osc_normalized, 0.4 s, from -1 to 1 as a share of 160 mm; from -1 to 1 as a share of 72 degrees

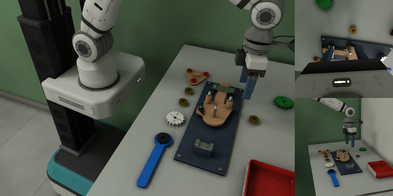R 589 21 95, 0 -1 -100, 32 -95 1, 69. Base. Camera 629 -633 562, -37 66 -65, 88 48 -1

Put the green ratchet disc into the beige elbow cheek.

[0.513, 0.427, -0.207, 0.000, -0.001, 0.094, -0.25, 0.000, 0.000, 0.000]
